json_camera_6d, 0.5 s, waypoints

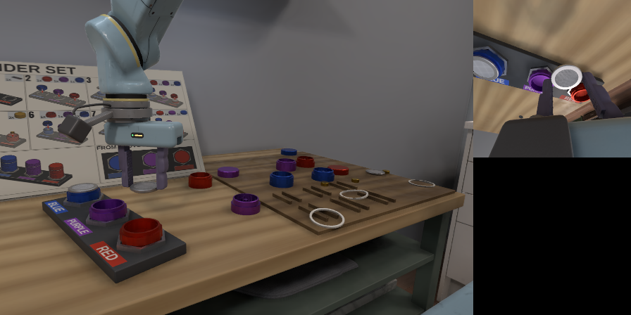R -160 32 465, -2 98 21, 99 5 -16, 43. Base. Camera 206, 2 -98 -21
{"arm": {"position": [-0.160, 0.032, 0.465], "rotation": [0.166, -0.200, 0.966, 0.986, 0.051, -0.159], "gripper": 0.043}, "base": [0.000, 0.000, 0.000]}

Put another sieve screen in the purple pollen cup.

{"arm": {"position": [-0.213, 0.033, 0.448], "rotation": [0.180, -0.196, 0.964, 0.983, 0.060, -0.172], "gripper": 0.040}, "base": [0.000, 0.000, 0.000]}
